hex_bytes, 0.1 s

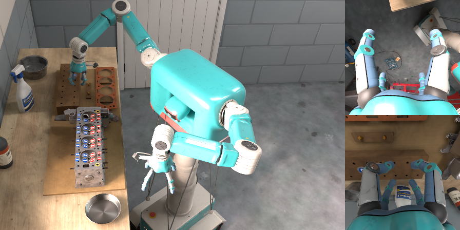R -405 1274 1607, -11 99 -4, -59 -9 -80, 49, tips 0 -31 123, 31 0 123, 0 31 123, -31 0 123. L 38 1130 878, 0 100 0, -66 0 75, 126, tips 0 73 123, 73 0 123, 0 -73 123, -73 0 123. Base. Camera 1441, 5 68 73, 100 -8 0

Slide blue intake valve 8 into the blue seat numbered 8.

6D174582183884A80A9D5800800800800800800800800800800800800800800800800800800000800800800800800800800800800800800800800800800
